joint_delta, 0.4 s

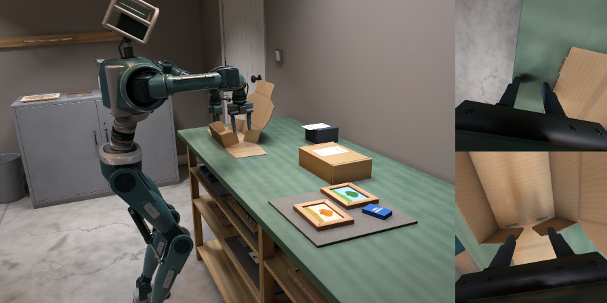R joints 94 22 -104 88 92 -76 -21, 489 -64 90, 5 1 -100, 100 -5 5, 62. L joints 89 52 -112 83 85 -71 31, 503 368 16, 1 14 -99, -4 -99 -14, 42. Torso joints 409. Base. Camera -167 -1751 560, 31 90 -30, 94 -34 -5

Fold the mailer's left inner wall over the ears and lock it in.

R478495487489490514509483 L498495500493502499499501 T499 B500500500
